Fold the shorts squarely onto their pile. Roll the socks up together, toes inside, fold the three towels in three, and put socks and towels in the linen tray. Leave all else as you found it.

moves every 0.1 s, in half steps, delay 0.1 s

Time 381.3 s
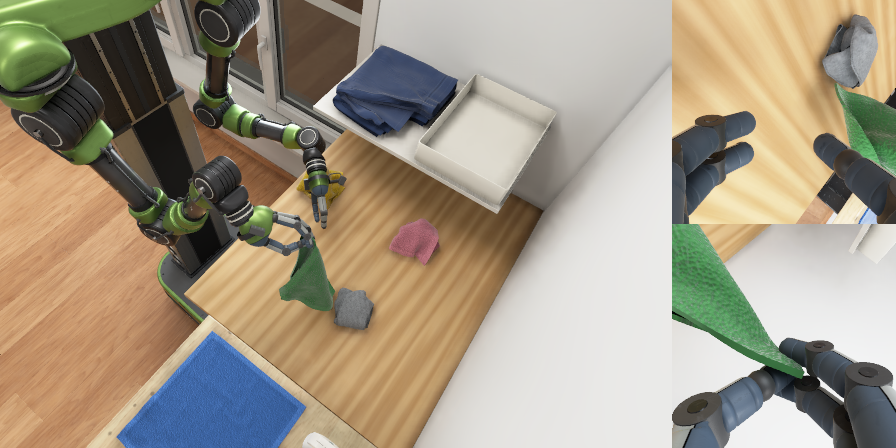C558 R497707367593535490533432565000t500500642i512505648m488496644e401745399 L506773421512579440516439423039t500529646i512473647m488472646e418744505

hold
hold
hold
hold
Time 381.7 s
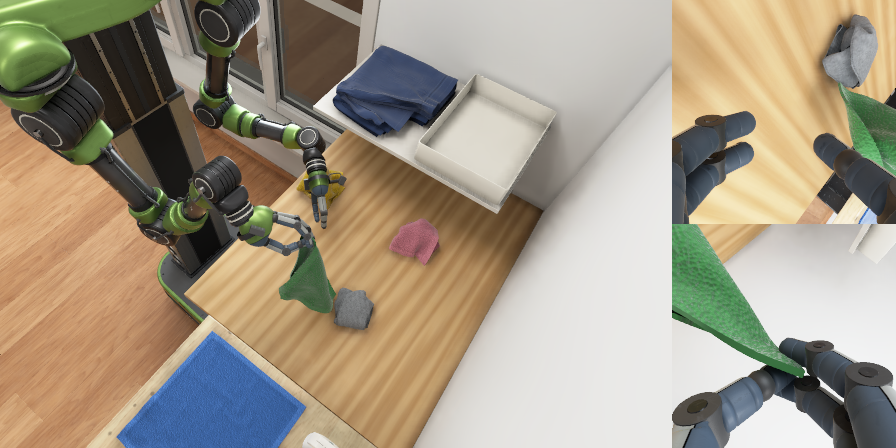C558 R497707367593535490533432565000t500500642i512505648m488496644e401745399 L506773421512579440516439423039t500529646i512473647m488472646e418744505

hold
hold
hold
hold
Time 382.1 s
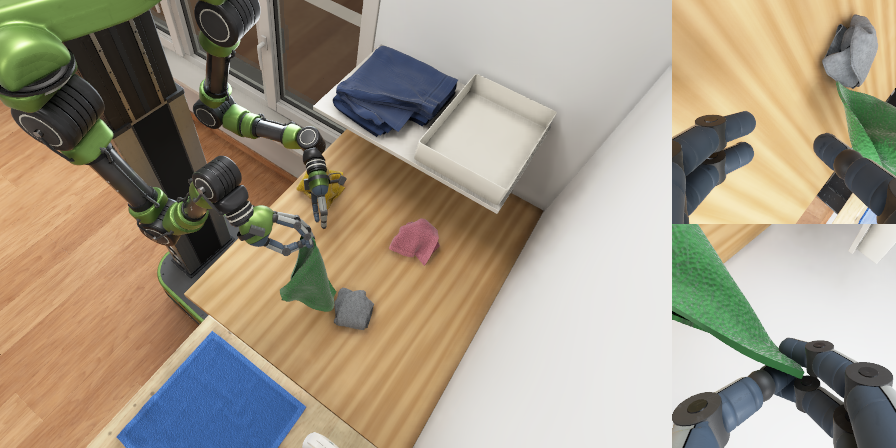C558 R497707367593535490533432565000t500500642i512505648m488496644e401745399 L506773421512579440516439423039t500529646i512473647m488472646e418744505

hold
hold
hold
hold
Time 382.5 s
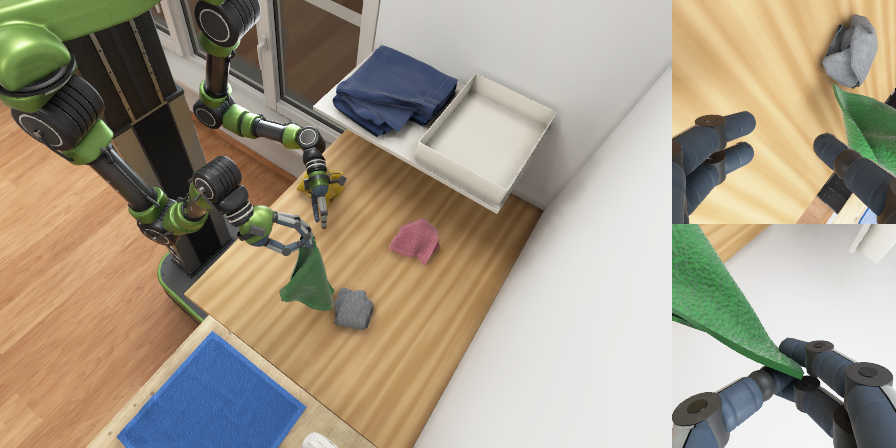C558 R497707367593535490533432565000t500500642i512505648m488496644e401745399 L506773421512579440516439423039t500529646i512473647m488472646e418744505

hold
hold
hold
hold
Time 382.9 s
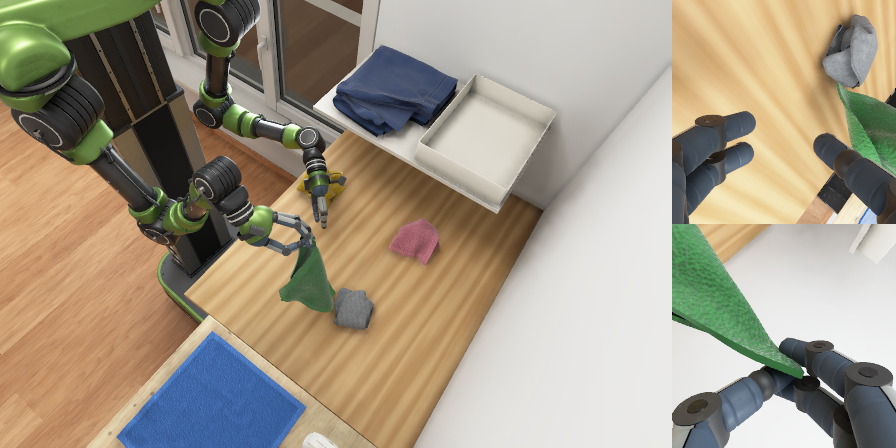C558 R497707367593535490533432565000t500500642i512505648m488496644e401745399 L506773421512579440516439423039t500529646i512473647m488472646e418744505

hold
hold
hold
hold
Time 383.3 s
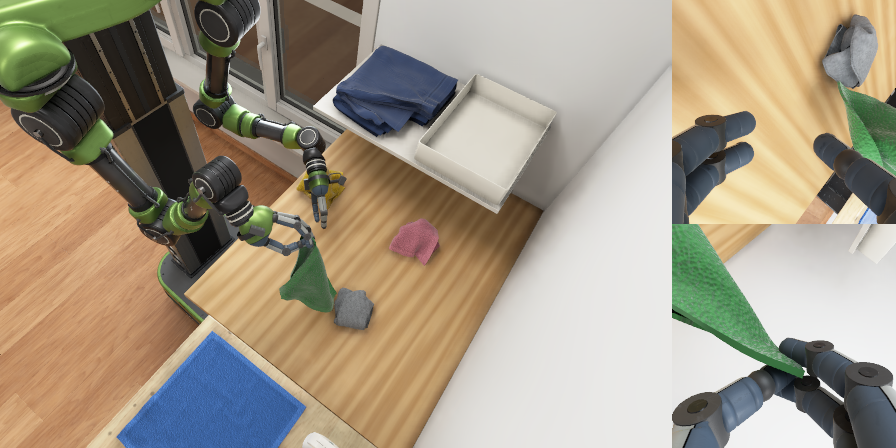C558 R497707367593535490533432565000t500500642i512505648m488496644e401745399 L506773421512579440516439423039t500529646i512473647m488472646e418744505

hold
hold
hold
hold
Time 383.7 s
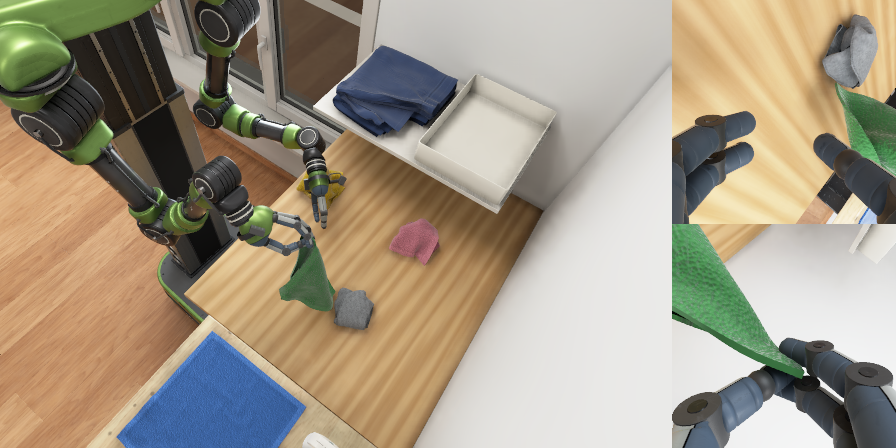C558 R497707367593535490533432565000t500500642i512505648m488496644e401745399 L506773421512579440516439423039t500529646i512473647m488472646e418744505

hold
hold
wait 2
R499496503504504495500
R499494503510510492500
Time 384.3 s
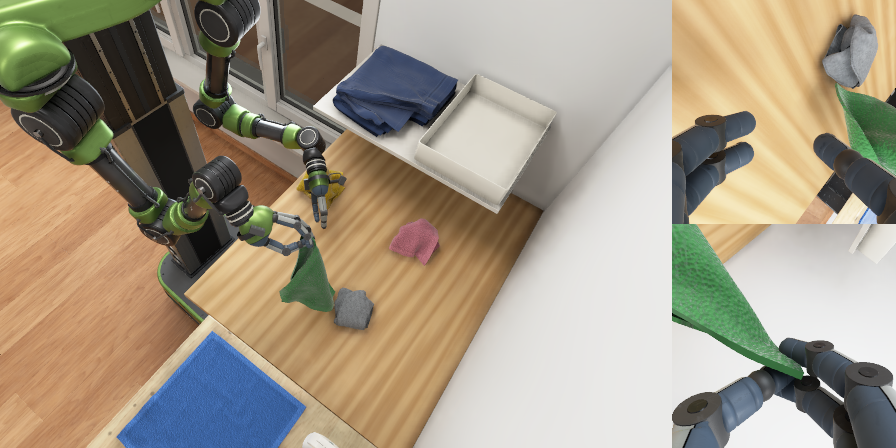C558 R497707367593535490533432565000t500500642i512505648m488496644e401745399 L506773421512579440516439423039t500529646i512473647m488472646e418744505

R498488505516516487500
R499486507522522481500
R500484509524526477500
R500484509526528476500
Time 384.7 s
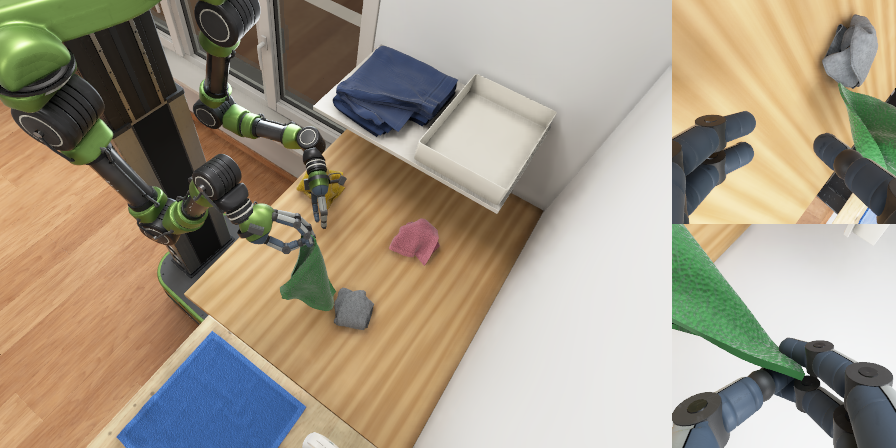C558 R497705367595527482532422553000t500500642i512505648m488496644e400745400 L506773421512579440516439423039t500529646i512473647m488472646e418744505

R499484507527528478500
R499486510527528478500
R499486507527528478500
R500488509526528476500
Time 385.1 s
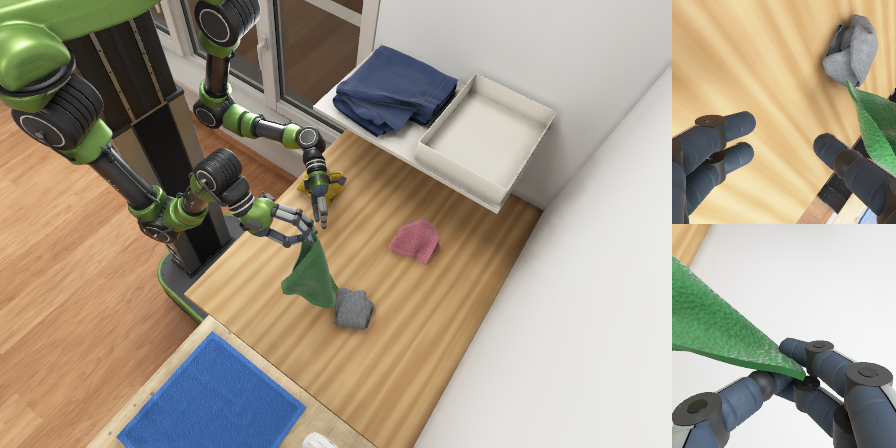C558 R497703368594519470529411535000t500500642i512505648m488496644e400746402 L506773421512579440516439423039t500529646i512473647m488472646e418744505

R499488507526528476500
R499490507526528476500
R499492507528524480500
R499494507531518482500
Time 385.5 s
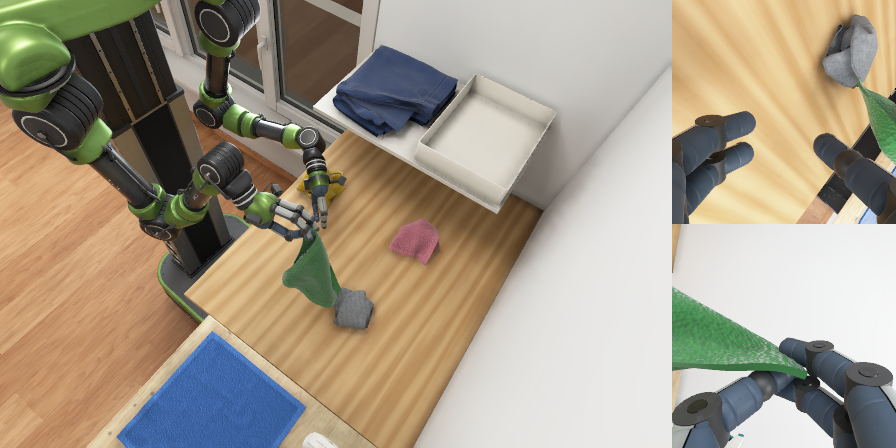C558 R498701369590513459522404519000t500500642i512505648m488496644e400746403 L506773421512579440516439423039t500529646i512473647m488472646e418744505

R498496505535510485500
R497496504538502486500
R497496502540496485500
R497496502540494485500
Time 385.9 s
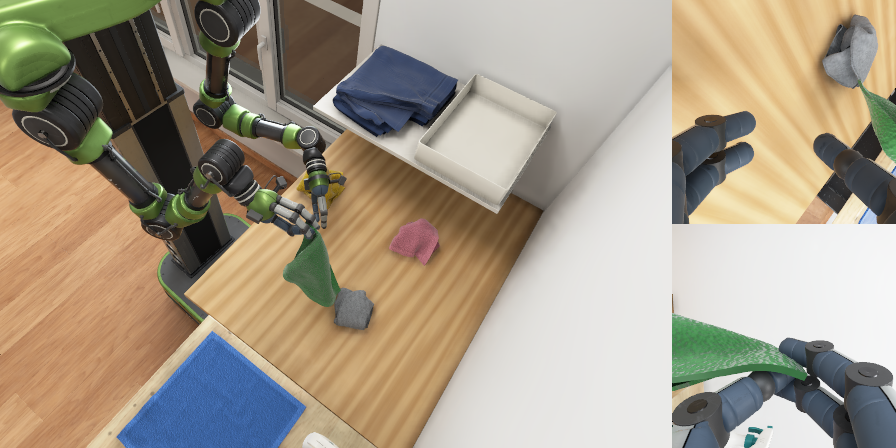C558 R498701370589514457514401498000t500500642i512505648m488495644e401745402 L506773421512579440516439423039t500529646i512473647m488472646e418744505

R497496502542494486500
R498496501542494486500
R498496501543494487500
R498496501544494489500
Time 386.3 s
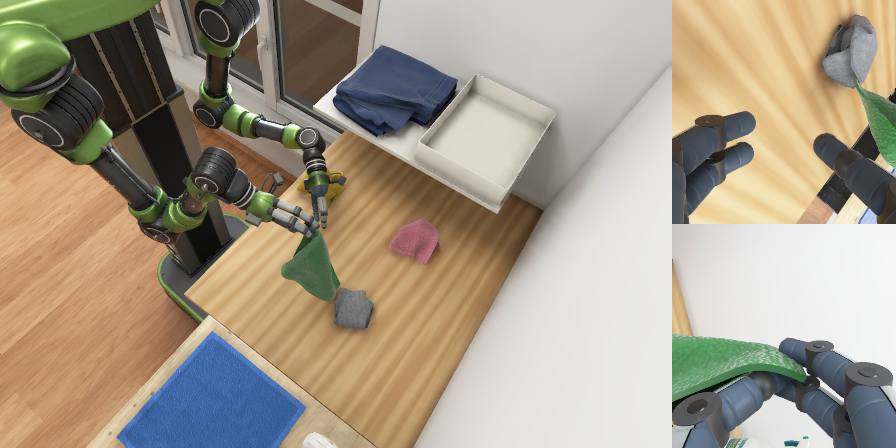C558 R498700370592516464507404474000t500500642i512505648m488495644e401745399 L506773421512579440516439423039t500529646i512473647m488472646e418744505

R497496502545492491500
R497496502545492491500
R497496502544492493500
R499498503545492495500
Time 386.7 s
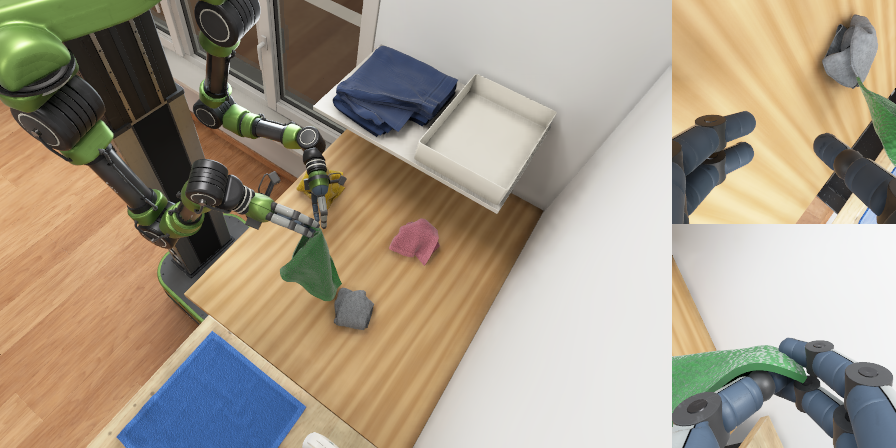C558 R498700370594520472504413450000t500500642i512505648m488495644e401745396 L506773421512579440516439423039t500529646i512473647m488472646e418744505

R498498501545492498500
R498498501545492498500
R497496502543492499500
R497496502544492501500
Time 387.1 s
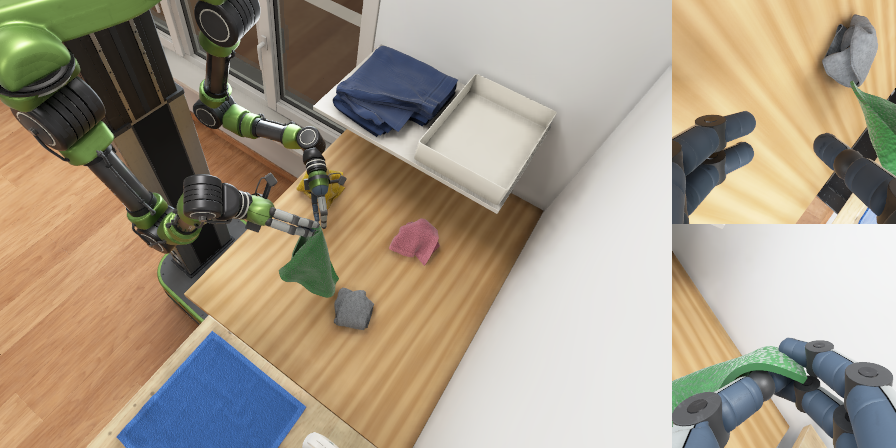C558 R498700371595525482505429430000t500500642i512505648m488495644e402744392 L506773421512579440516439423039t500529646i512473647m488472646e418744505

R497496502543492499500
R498498501543494499500
R498500501542500502500
R497498504541504504500
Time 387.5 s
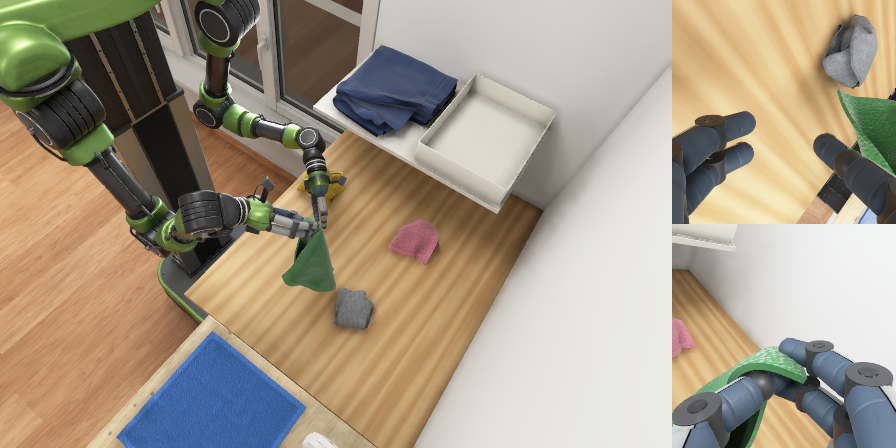C558 R498700371596528492508449415000t500500642i512505648m488495644e402743389 L506773421512579440516439423039t500529646i512473647m488472646e418744505

R497498504541510507500
R497498504540512510500
R497498504539514513500
R497500504540514514500
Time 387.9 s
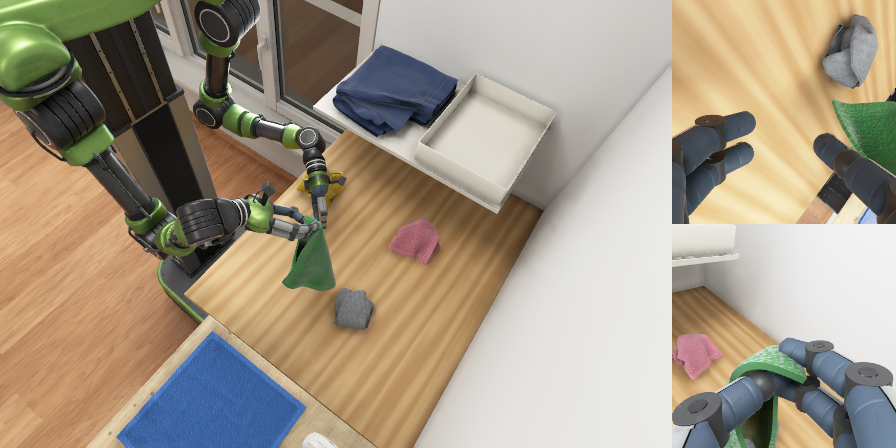C558 R498700372593536495505473404000t500500642i512505648m488495644e402743388 L505773421512579440516439423039t500529646i512473647m488472646e418744505

R497500504540514514500
R497502504540514514500
R496502505540514514500
R496502505540514514500
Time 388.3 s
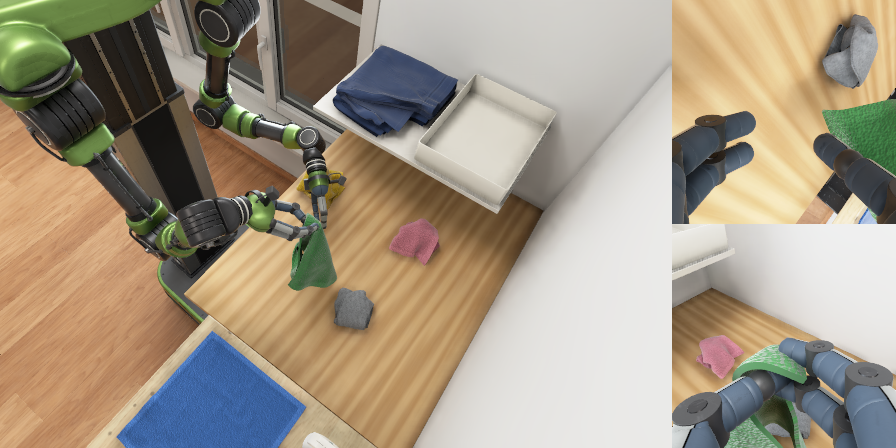C558 R498700372590544496499494400000t500500642i512505648m488495644e403742387 L506773421512579440516439423039t500529646i512473647m488472646e418744505

R496502505539514513500
R496502505539514513500
R497502504539514513500
R497504502539512513500
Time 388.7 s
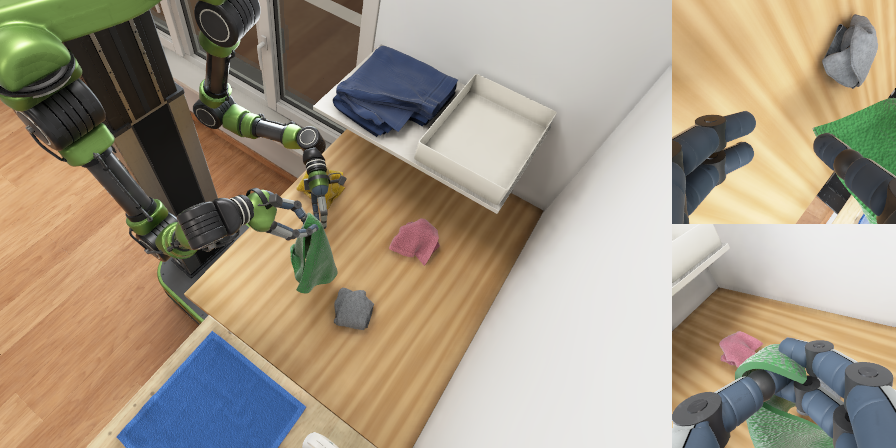C558 R497701373586552500490516402000t500500642i512505648m488495644e403742387 L506773421512579440516439423039t500529646i512473647m488472646e418744505

R497502502534510511500
R497502502525508509500
R497500502517506506500
hold
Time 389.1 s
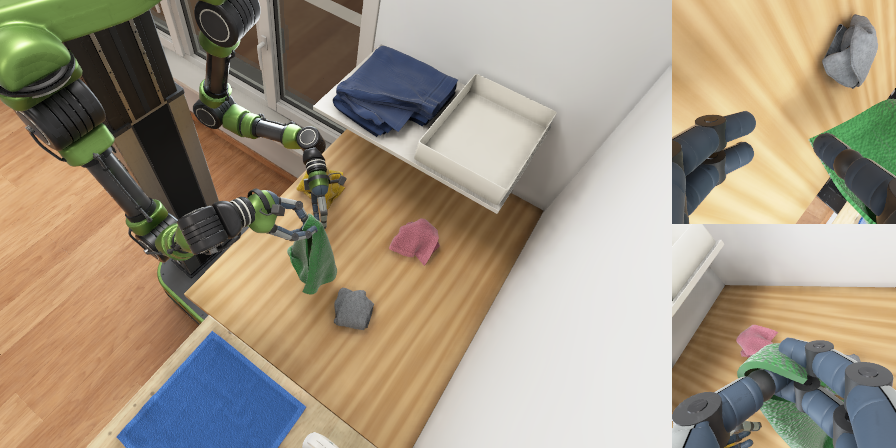C558 R497702373582557505483533407000t500500642i512505648m488495644e403742386 L506773421512579440516439423039t500529646i512473647m488472646e418744505

hold
hold
hold
hold
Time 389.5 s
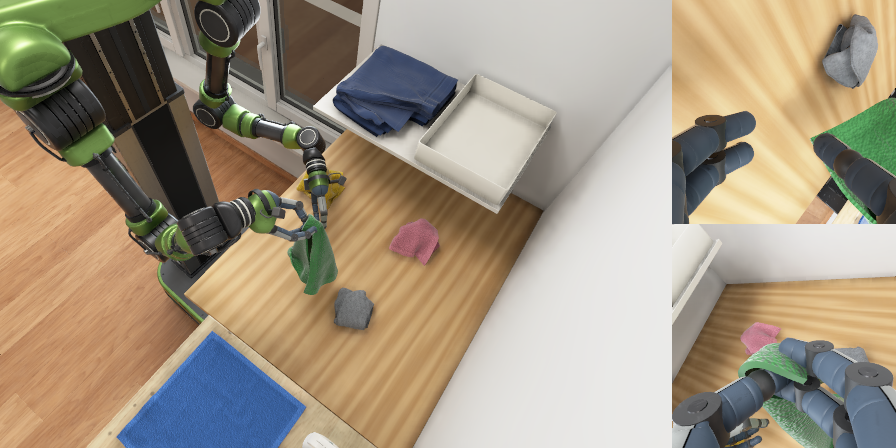C558 R497702373582557506482535408000t500500642i512505648m488495644e403742386 L506773421512579440516439423039t500529646i512473647m488472646e418744505

hold
hold
hold
R498500501502504503500
R498500501505508509500
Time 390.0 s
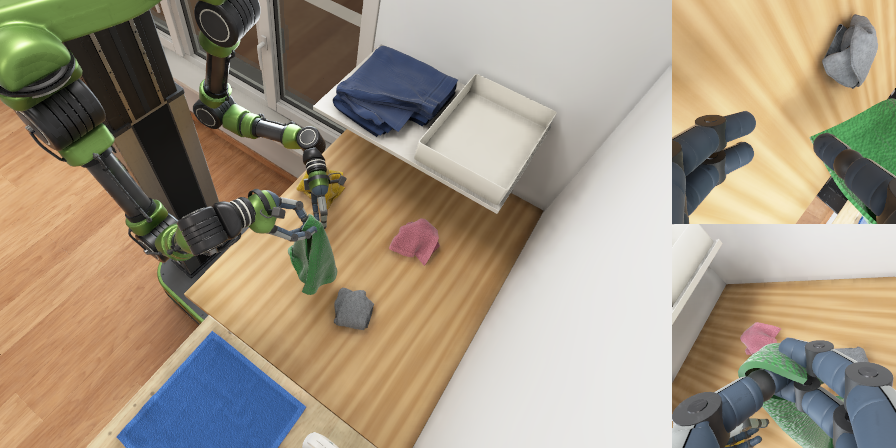C558 R497702373581558505481535408000t500500642i512505648m488495644e403742386 L505773421512579440516439423039t500529646i512473647m488472646e418744505

R499502498509514516500
R500502496512520521500
R501502493515522523500
R501502493515524523500
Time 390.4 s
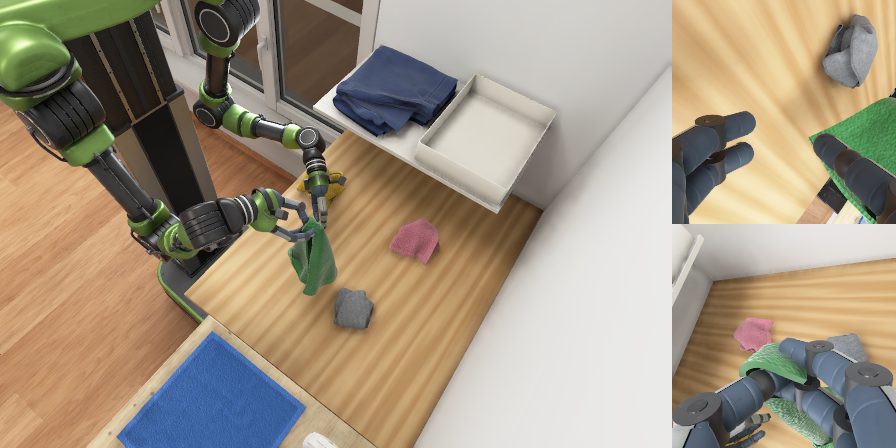C558 R497703372575566501469538413000t500500642i512505648m488495644e406741386 L506773421512579440516439423039t500529646i512473647m488472646e418744505

R502502495516524525500
R502502495516524525500
R502502495516524525500
R501502493516524525500
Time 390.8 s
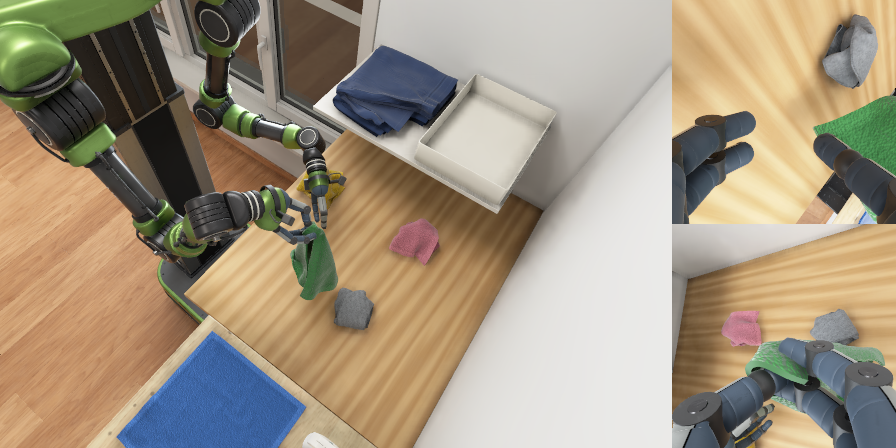C558 R497704371565576499451540422000t500500642i512505648m488495644e411739384 L506773421512579440516439423039t500529646i512473647m488472646e418744505

R501502493515524526500
R501502493514526524500
R501502493514526524500
R503502494516524525500
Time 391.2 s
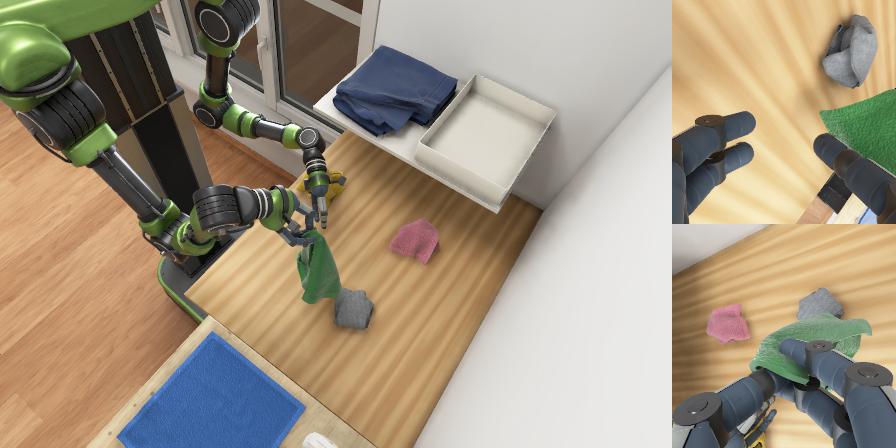C558 R497705369552585497435537434000t500500642i512505648m488495644e416736383 L506773421512579440516439423039t500529646i512473647m488472646e418744505

R502502492516524525500
R502502492516524525500
R501504493516524525500
R501502493515524523500
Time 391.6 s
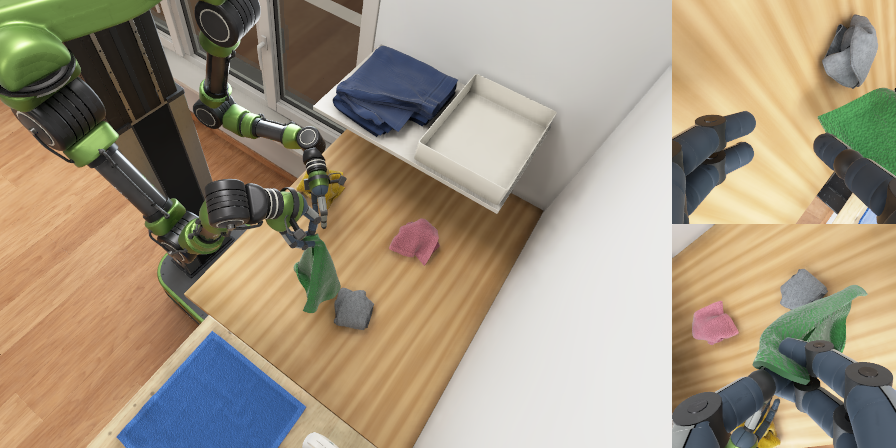C558 R498706368539592499422532447000t500500642i512505648m488495644e422732381 L506773421512579440516439423039t500529646i512473647m488472646e418744505

R501504493515524526500
R501502493514524524500
R501504493512520521500
R500502496509516516500
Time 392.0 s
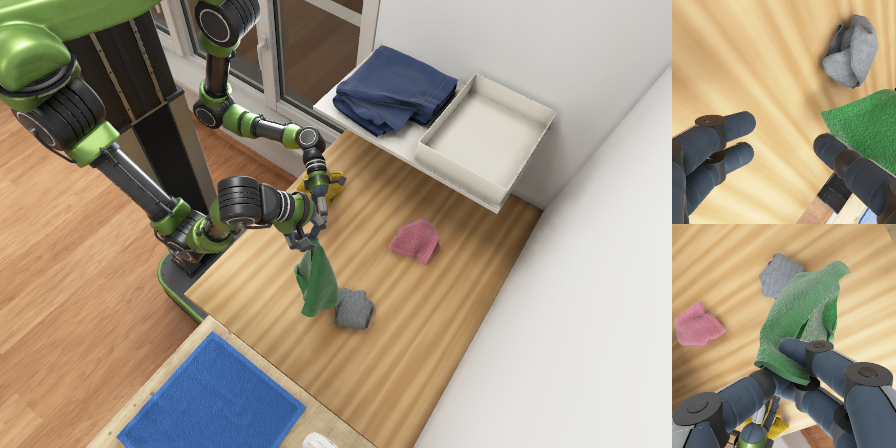C558 R498707366525597503411524460000t500500642i512505648m488495644e426729380 L506773421512579440516439423039t500529646i512473647m488472646e418744505

R499500498506510510500
hold
hold
hold
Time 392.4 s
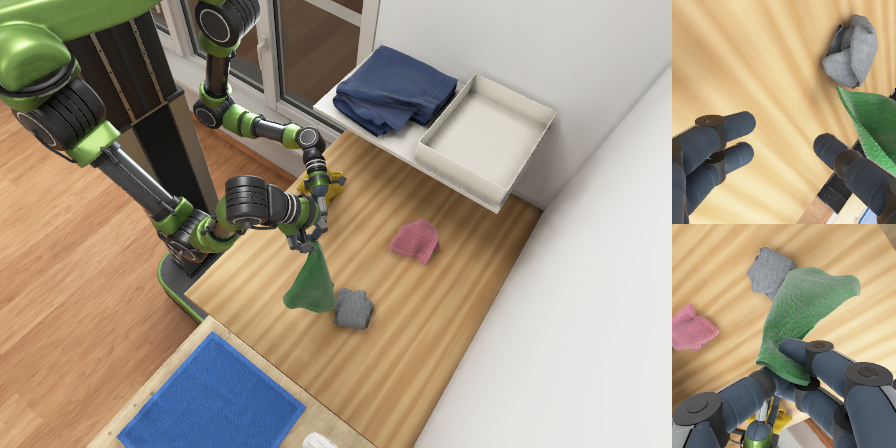C558 R498707366521598504409521465000t500501642i512505648m488495644e428728380 L506773421512579440516439423039t500529646i512473647m488472646e418744505

hold
hold
hold
hold
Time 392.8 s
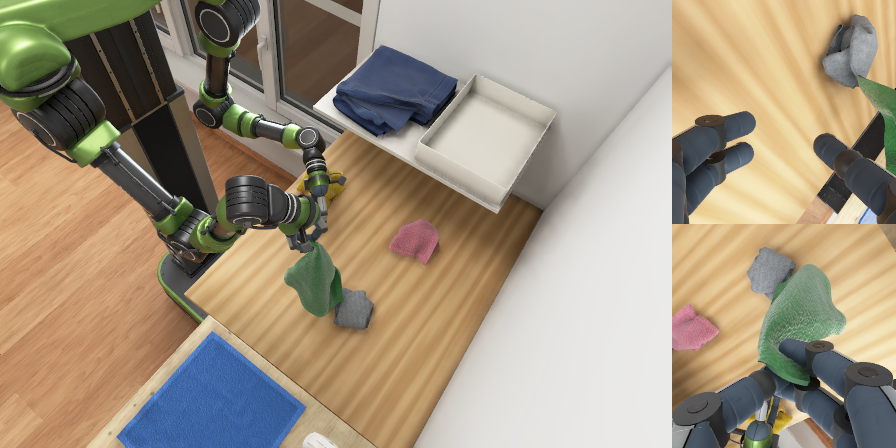C558 R498707366521598504409521465000t500501642i512505648m488495644e428728380 L506773421512579440516439423039t500529646i512473647m488472646e418744505

hold
hold
hold
hold
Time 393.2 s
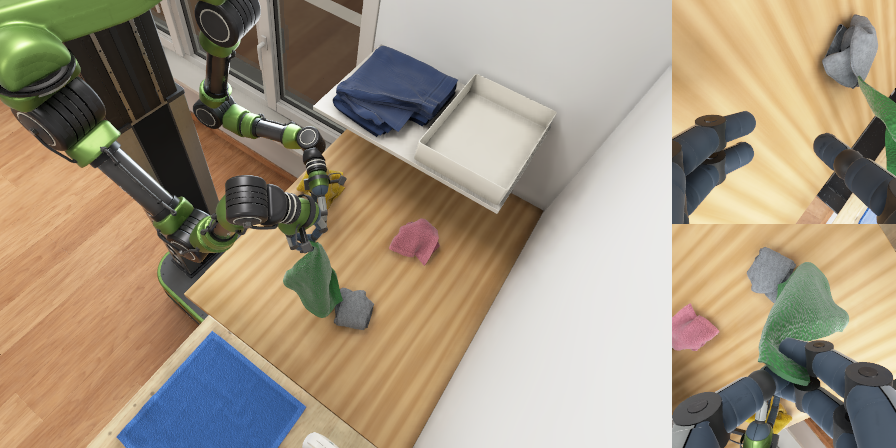C558 R498707366521598504409521465000t500501642i512505648m488495644e428728380 L506773421512579440516439423039t500529646i512473647m488472646e418744505

hold
hold
hold
hold
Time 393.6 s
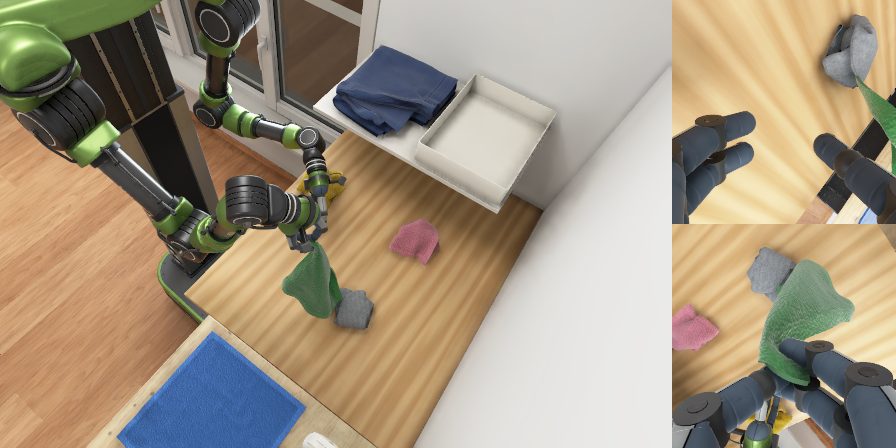C558 R498707366521598504409521465000t500501642i512505648m488495644e428728380 L506773421512579440516439423039t500529646i512473647m488472646e418744505

hold
hold
hold
hold
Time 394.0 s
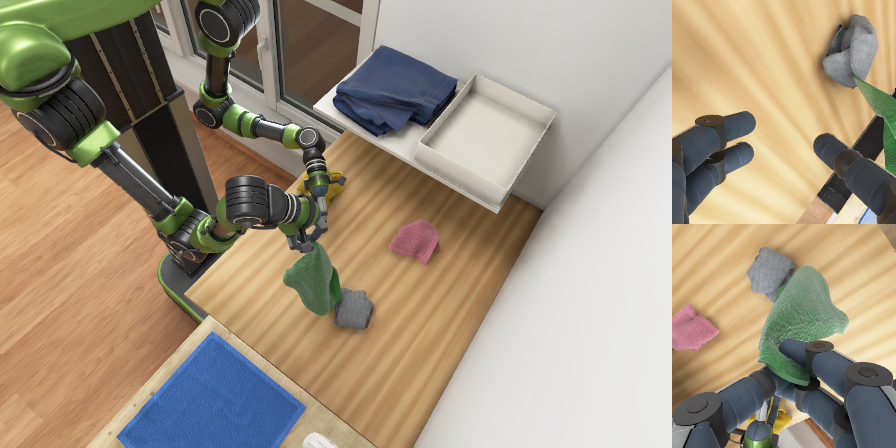C558 R498707366521598504409521465000t500501642i512505648m488495644e428728380 L506773421512579440516439423039t500529646i512473647m488472646e418744505

hold
hold
hold
hold
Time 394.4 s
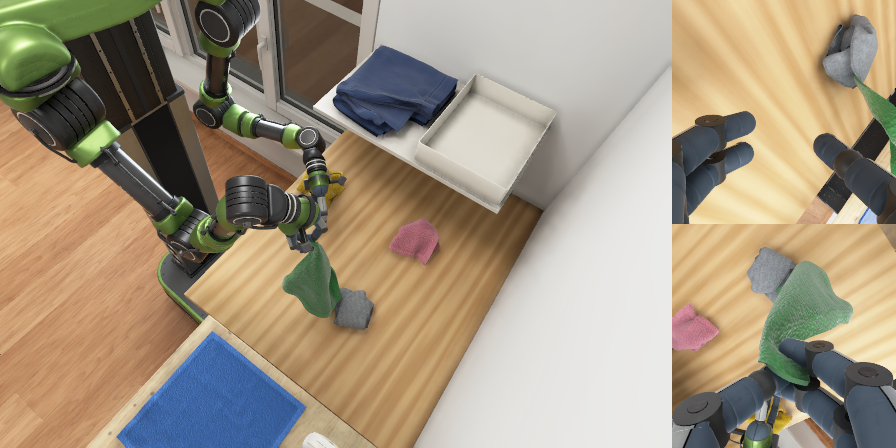C558 R498707366521598504409521465000t500501642i512505648m488495644e428728380 L506773421512579440516439423039t500529646i512473647m488472646e418744505

hold
hold
hold
hold
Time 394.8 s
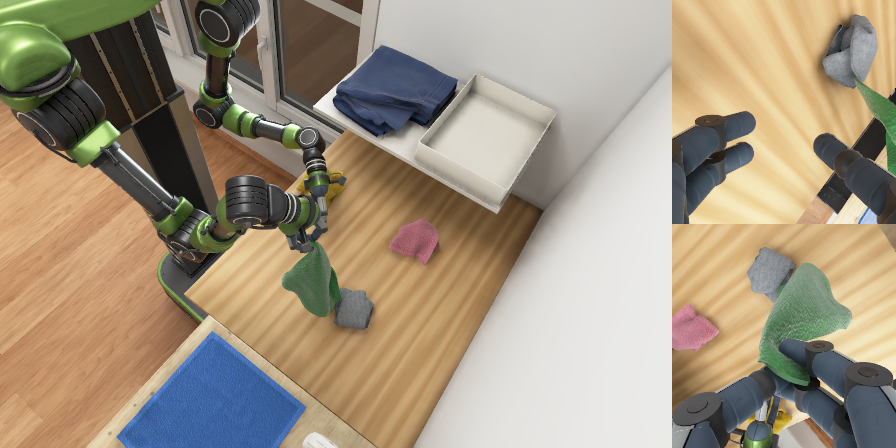C558 R498707366521598504409521465000t500501642i512505648m488495644e428728380 L506773421512579440516439423039t500529646i512473647m488472646e418744505

hold
hold
hold
hold
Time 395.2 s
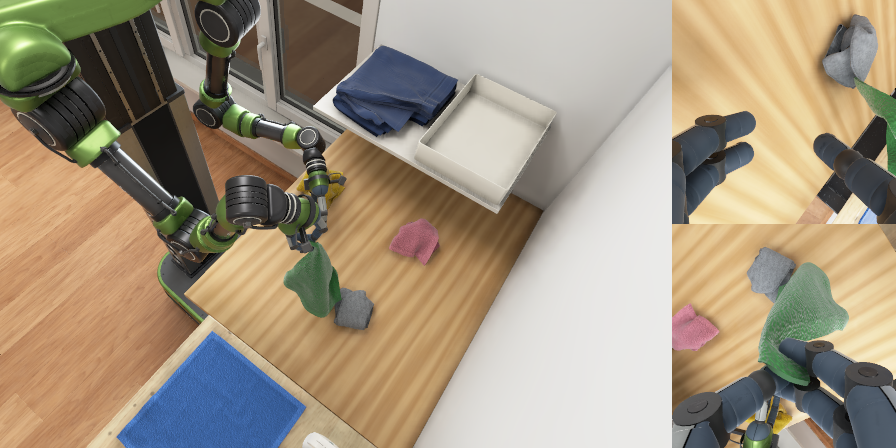C558 R498707366521598504409521465000t500501642i512505648m488495644e428728380 L506773421512579440516439423039t500529646i512473647m488472646e418744505

hold
hold
hold
hold
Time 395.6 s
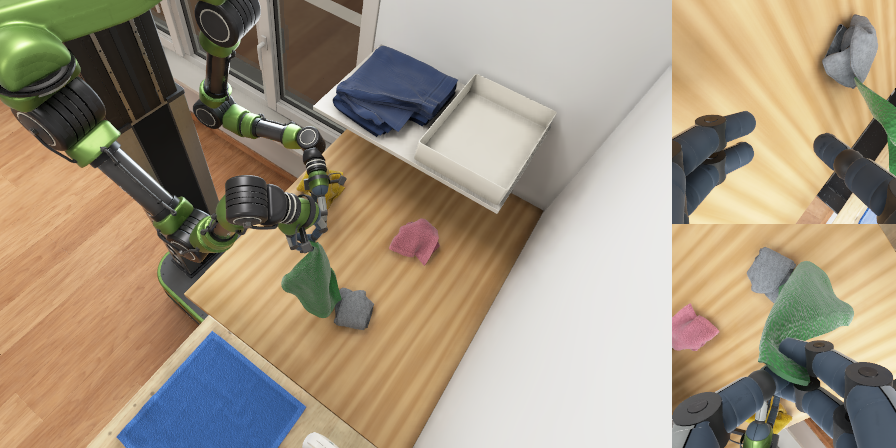C558 R498707366521598504409521465000t500501642i512505648m488495644e428728380 L506773421512579440516439423039t500529646i512473647m488472646e418744505

hold
hold
hold
hold
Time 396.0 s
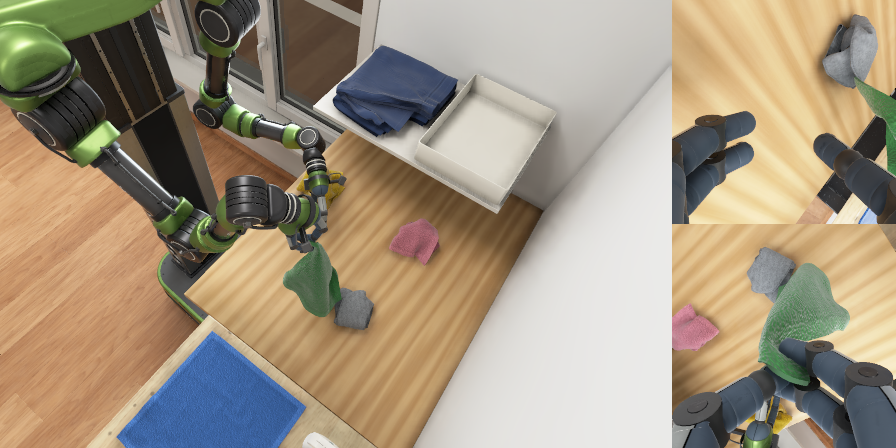C558 R498707366521598504409521465000t500501642i512505648m488495644e428728380 L506773421512579440516439423039t500529646i512473647m488472646e418744505

hold
hold
hold
hold
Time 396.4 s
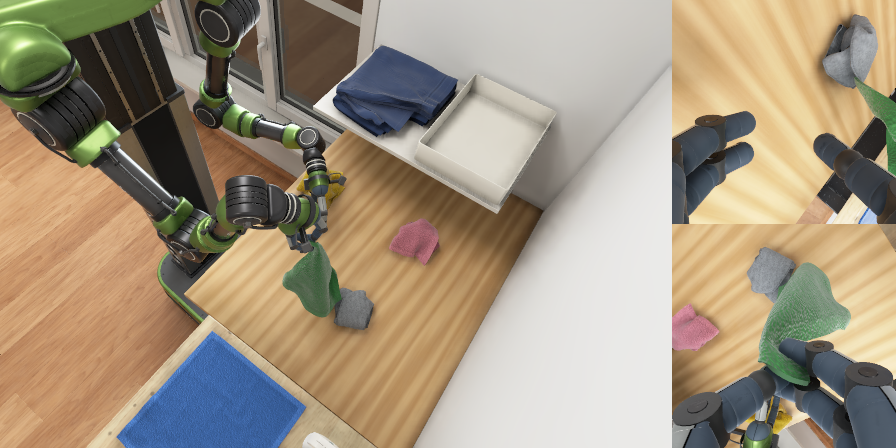C558 R498707366521598504409521465000t500501642i512505648m488495644e428728380 L506773421512579440516439423039t500529646i512473647m488472646e418744505

hold
hold
hold
L491494500502504495500
L484490500503510489500
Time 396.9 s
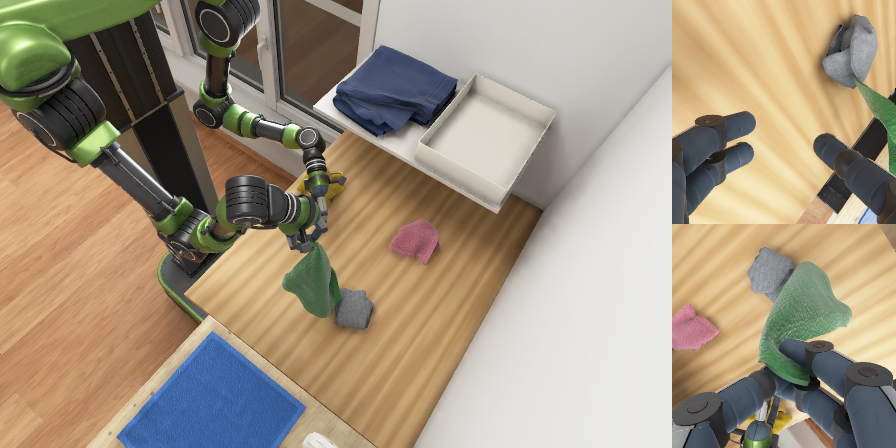C558 R498707366521598504409521465000t500501642i512505648m488495644e428728380 L505773421512579440515439422039t500529646i512473647m488472646e418744505

L471482498507516480500
L464478497510518474500
L462478498507514471500
L467482498501508472500
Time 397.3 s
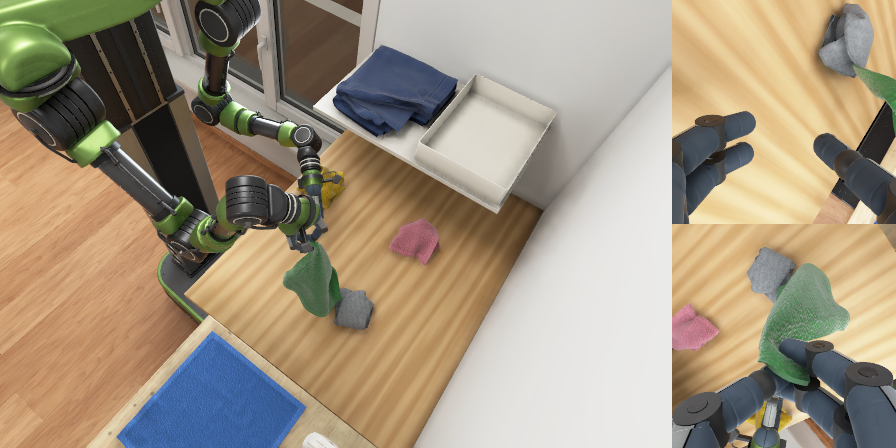C558 R498707366521598504409521465000t500501642i512505648m488495644e428728380 L501770421518580443501442419039t500529646i512473647m488472646e415743509

L471486498494504473500
L473488497492504473500
L469486494488508470500
L464482493487516468500
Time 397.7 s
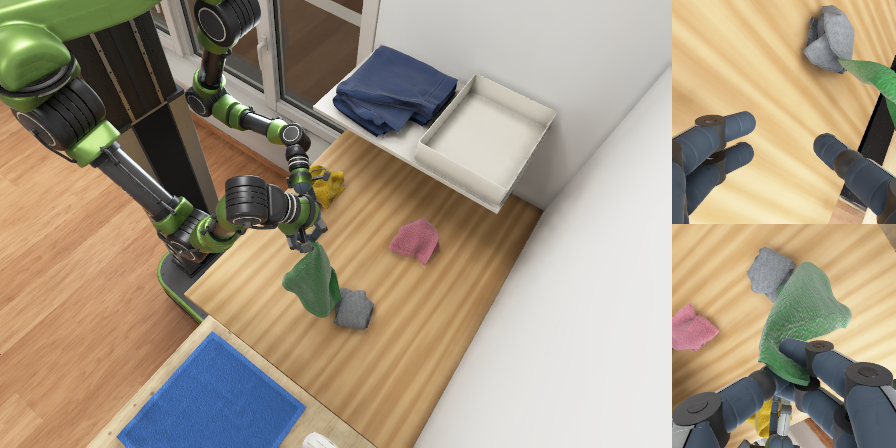C558 R498707366521598504409521465000t500501642i512505648m488495644e428728380 L496768420528574439488440421039t500529646i512473647m488472646e410740515

L462480489486524467500
L460480486485530465500
L461482483485532465500
L463482479486532467500
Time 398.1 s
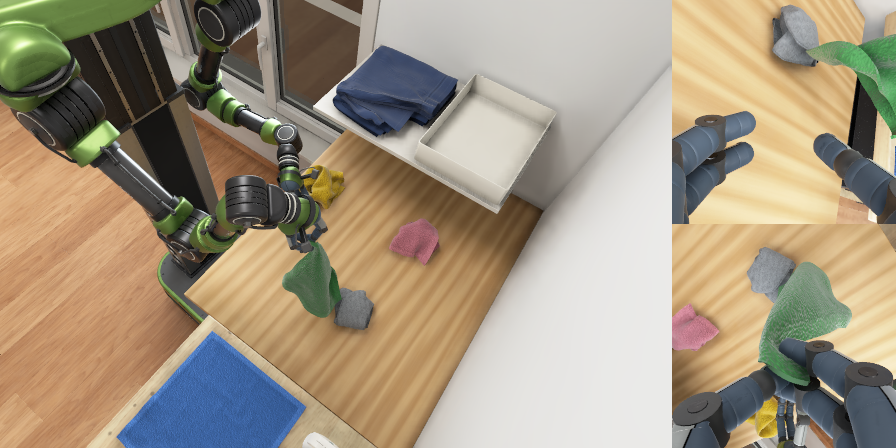C558 R498707366521598504409521465000t500501642i512505648m488495644e428728380 L490765417532563429465438430039t500529646i512473647m488472646e407738518

L466482476488532466500
L468482472489530465500
L467484470492524461500
L466484468497518458500
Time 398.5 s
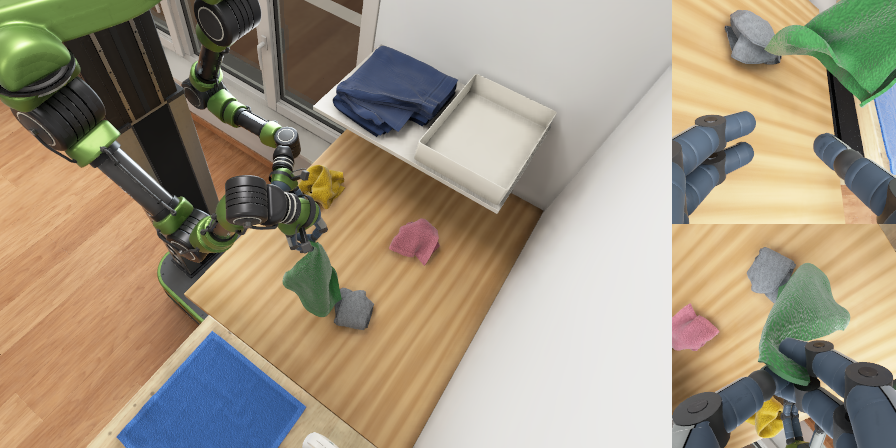C558 R498707366521598504409521465000t500501642i512505648m488495644e428728380 L485761412531552420441444441039t500529646i512473647m488472646e409738520

L465486467499512457500
L464486465501510456500
L466486464501508456500
L465486462501508456500
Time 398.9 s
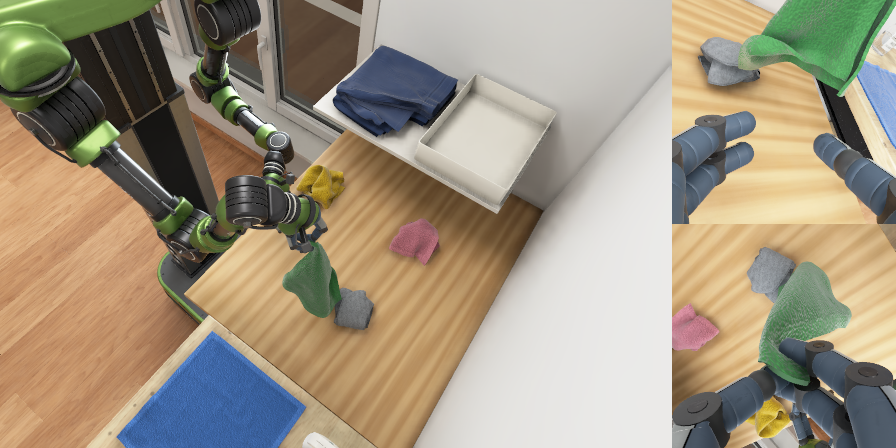C558 R498707366521598504409521465000t500501642i512505648m488495644e428728380 L480759406538544418426462445039t500529646i512473647m488472646e415738527

L464488460501508456500
L463488459501508456500
L462488457501508456500
L463490459502510458500
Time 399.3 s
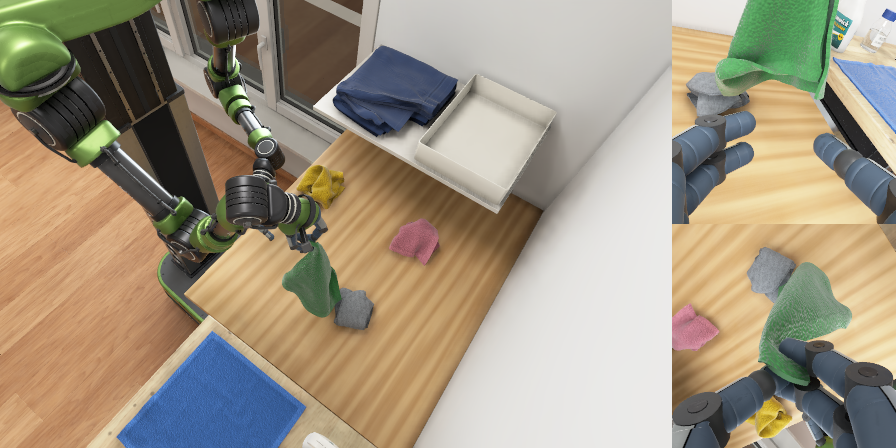C558 R498707366521598504409521465000t500501642i512505648m488495644e428728380 L474757399544534417416483448039t500529646i512473647m488472646e425738532

L468492463502508462500
L474494471501506469500
L483496482
hold
